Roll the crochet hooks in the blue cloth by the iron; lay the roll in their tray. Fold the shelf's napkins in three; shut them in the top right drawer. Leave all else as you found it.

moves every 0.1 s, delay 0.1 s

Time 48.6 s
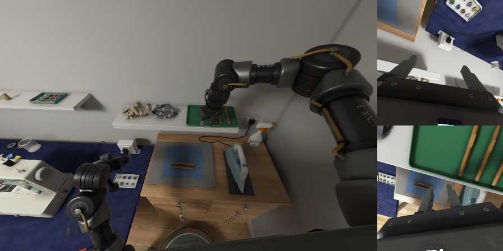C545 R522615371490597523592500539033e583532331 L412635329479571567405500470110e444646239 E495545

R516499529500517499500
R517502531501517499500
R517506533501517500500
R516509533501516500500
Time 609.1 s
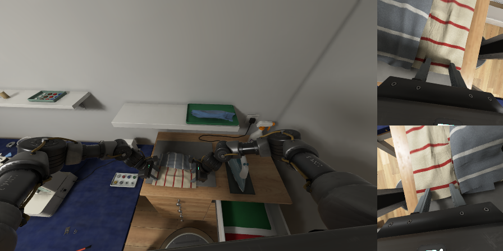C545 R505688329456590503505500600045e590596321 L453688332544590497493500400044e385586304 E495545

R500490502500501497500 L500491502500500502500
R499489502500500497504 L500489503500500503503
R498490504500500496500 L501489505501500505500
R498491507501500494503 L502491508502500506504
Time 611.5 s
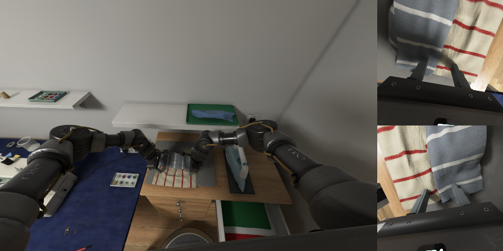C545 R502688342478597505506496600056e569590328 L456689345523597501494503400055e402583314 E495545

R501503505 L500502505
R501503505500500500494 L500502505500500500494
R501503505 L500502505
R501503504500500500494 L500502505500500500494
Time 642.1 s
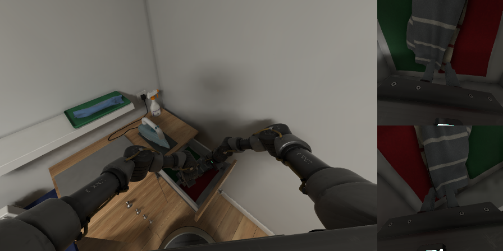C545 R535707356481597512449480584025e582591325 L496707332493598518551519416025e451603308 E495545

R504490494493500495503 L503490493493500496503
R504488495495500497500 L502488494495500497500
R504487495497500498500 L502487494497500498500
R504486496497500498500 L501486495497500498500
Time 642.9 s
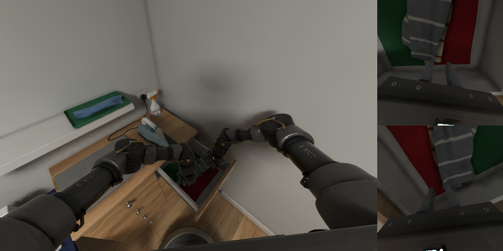C545 R538697353488599500448494585028e582583328 L497697328500600507552506415028e445598312 E495545

R500486502 L499486501
R500486502 L498486502
R499486503 L497487502
R498486504 L497486503
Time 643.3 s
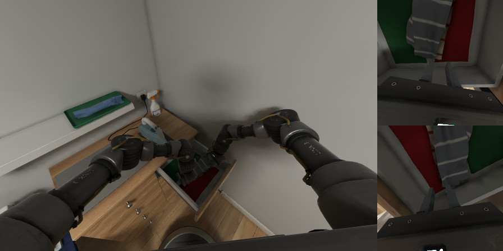C545 R538690353488599500448494585028e584578329 L497690329501600507552505415028e442594314 E495545

R497487505 L496486504
R497487506 L496487505501500501500
R497487506 L496487506
R497487507501500501500 L495487506
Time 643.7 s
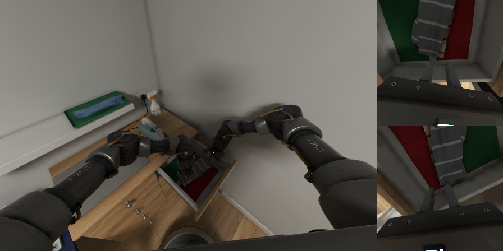C545 R537685356488599500448494585028e584574330 L495685330500600508552507415028e441590316 E495545

R496487508 L495488506
R496490507 L495490506
R497493505 L497492505
R498496503 L498496502
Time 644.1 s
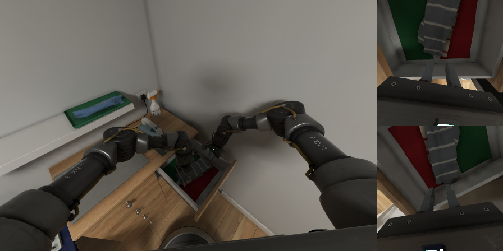C545 R535680358487599501448493585028e584571331 L493680333500600508552507415028e439587317 E495545

hold
hold
hold
R498497498500502500500 L494495496501500500500e493493503
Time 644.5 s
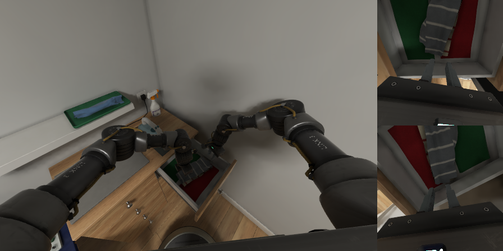C545 R535679359487599501448492585028e584571331 L493679333500600508552507415028e438587318 E495545

R495495495501504500497 L487490492502501500503e486486506
R493493491502506500500 L480484488503502500500e479481507
R491493487502507501500 L476482485503502500503e476477507
R489492486501509501500 L473481484503502500500e474479505
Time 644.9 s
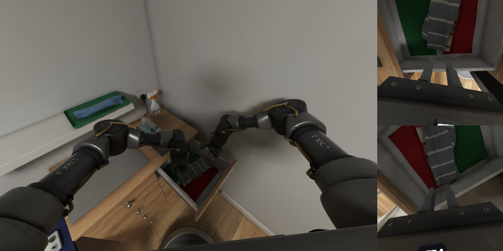C545 R533677356487599504455490589025e586570331 L486674329500599512550510414032e431580320 E495545

R488494484501509501496 L472481485503502501500e475479504
R487496483502509501500 L471482486502503501500e475479503
R487497482503510502500 L471483488502503501506e475480502
R485497479503512504500 L470484489503503501500e479478501
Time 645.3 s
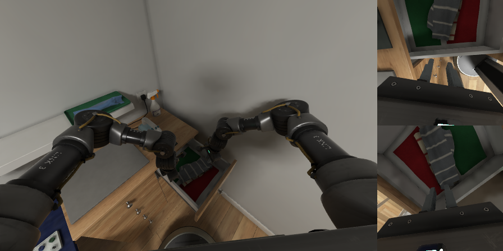C545 R528675350486599508466488593021e586571331 L475667323500599515547513413038e423573321 E495545

R483498474504514506495 L468484490503503501504e478475500
R482499471504514506500 L467484491503503502500
R482499469504514506500 L466484491502503502503
R483499469504514506500 L466486493502503502500
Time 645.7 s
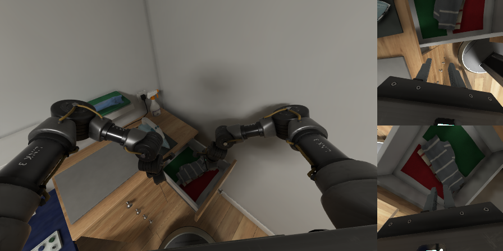C545 R520674337480596518489480597016e587576329 L460659319499598520542519411045e409563321 E495545

R485499470504514506495 L467487494503503501504
R490499473504514506500 L471489495503503501500
R494499477504514507500 L475490496503503502500
R500500481503513509500 L479492497502503502500
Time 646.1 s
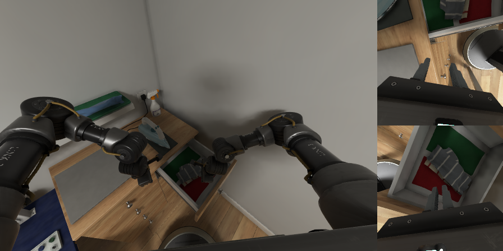C545 R516674327477594527509475596011e587581328 L449655317499597524539523411049e400559318 E495545

R504500483502512510500 L481493497502502501505
R508500483502511511500 L484494497502501501500
R509499481501511512497 L484495497502501501500
R512500479501511512500 L485495498501501501500
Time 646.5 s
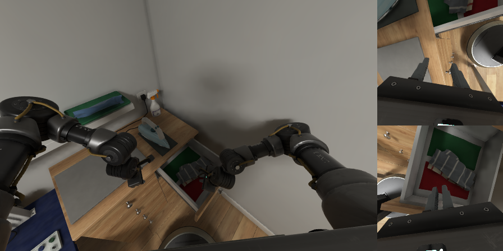C545 R517674319469589534529474592011e595589322 L441652316498596527536526410054e392557315 E495545

R512499480501511512500 L486495498501501501504
R514499479502511512500 L487495498502501501500e489494494
R515499480502511513500e545533440 L487496497502501501500e488495493
R517499481502511512500 L488496497502502501500e487497494
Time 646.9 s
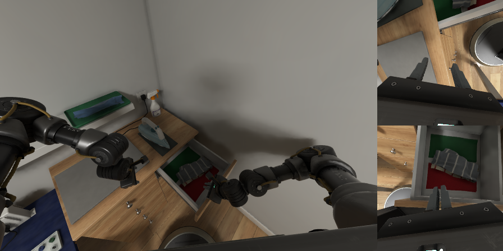C545 R523674310461582541548480586006e613600305 L435650315497596529534529410058e386556311 E495545

R517500483502511512500 L488497498502502501504e487499493
R515499485503511512503 L489497500e488498493
R514501486503511512497 L489498499501501500500e488498492
R513500488503511512500e510516460 L491497499502501501500e491498494
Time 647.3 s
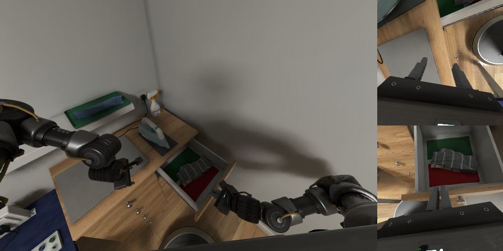C545 R529673303455575549563488576008e625610283 L430649314497595532532531410062e381554309 E495545

R511500490503512512497e507509467 L492497500502501501504e493498495
R509500493502511512497e504505474 L494498500502501501500
R506503494502510513500e504506480 L494499499
R505505497501508514500 L494498499501501500500
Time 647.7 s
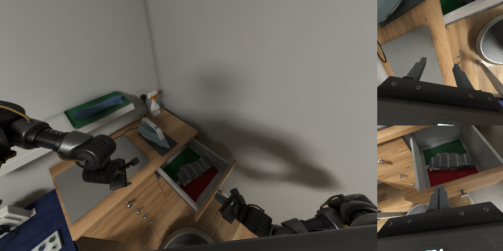C545 R534674299451564560577500564000e629615268 L427648314496594534530534411066e377554306 E495545

R504508498501507515500 L494498500501501500500
R505512500501507515500 L495499500
R505516501501507515500 L496498500501500501500
R506520503500506515500 L496498500
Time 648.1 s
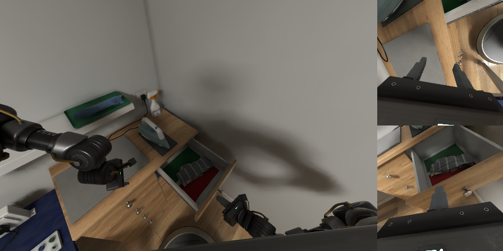C545 R536679299445551566582517555000e629617263 L425647314496593536529535411066e375553304 E495545

R507521504500506514500 L497499500501501500500
R507523505500506514500 L497499500501501500500
R506522505501506513500 L497499499
R505519505501505511500 L498499500501500501500
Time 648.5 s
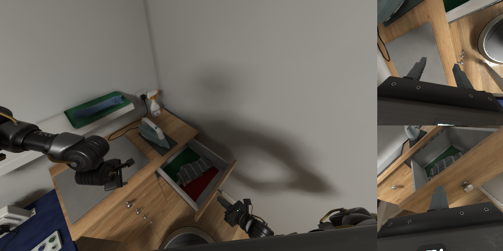C545 R539688301441539571581533549000e626621260 L423646314496593537528536411066e373553303 E495545

R504514504500504508500
R503507502500502504500
hold
R500500500
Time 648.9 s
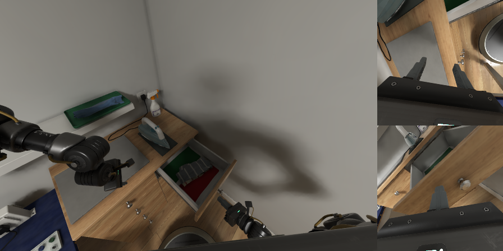C545 R540692302441534573580539546000e623624258 L423646314496593538528537411066e374553303 E495545

hold
hold
R498501502
R496501504
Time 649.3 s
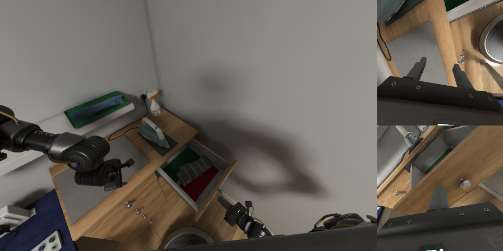C545 R540692302441534573580539546000e623624258 L423646314496593538528537411066e374553303 E495545

R494500505
R494500505
R494501505
R494501505
